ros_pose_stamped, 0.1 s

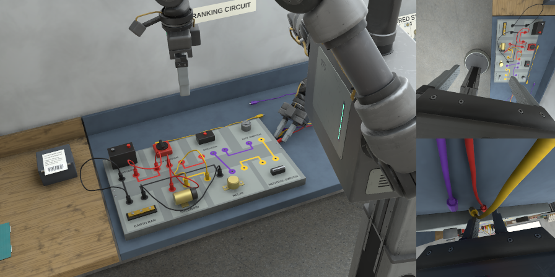R 99 -507 24, 62 45 -64, -59 80 -1, 28. L 450 -78 590, 0 0 -100, 0 -100 0, 110. Base. Camera 470 828 1135, -6 -78 -63, -99 12 -5
right_pose: {position: {x: 0.0985, y: -0.5068, z: 0.0239}, orientation: {x: -0.284, y: 0.859, z: 0.130, w: 0.405}}
right_gripper: {position: 0.0275}
left_pose: {position: {x: 0.4501, y: -0.0775, z: 0.5902}, orientation: {x: -1.000, y: -0.002, z: 0.001, w: 0.001}}
left_gripper: {position: 0.1100}
base: {forward: 0.0000, left: 0.0000, turn_left: 0.000}

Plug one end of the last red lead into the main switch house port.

right_pose: {position: {x: 0.0996, y: -0.5073, z: 0.0159}, orientation: {x: -0.280, y: 0.863, z: 0.130, w: 0.401}}
right_gripper: {position: 0.0000}
left_pose: {position: {x: 0.4503, y: -0.0796, z: 0.5898}, orientation: {x: -1.000, y: -0.002, z: 0.001, w: 0.002}}
base: {forward: -0.0001, left: 0.0000, turn_left: 0.000}
